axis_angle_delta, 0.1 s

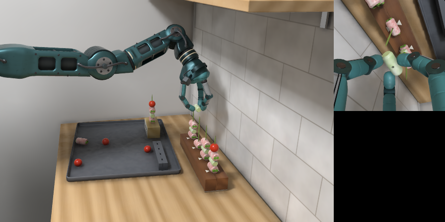R 728 86 191, 17 -1 -99, -46 89 -9, 23, tips 0 -19 151, 18 11 152, -16 9 151. Base. Camera 355 -980 587, 22 91 -35, 97 -24 1

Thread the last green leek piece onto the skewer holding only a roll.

position: 0.1 -1.0 -0.2; rotation: -0.16 0.42 0.89 1.1; gripper: 0.8; thumb: 0.0 0.0 0.0; index: -0.5 -0.3 -0.2; middle: 0.2 -0.1 -0.1
base: 0.0 0.0 0.0
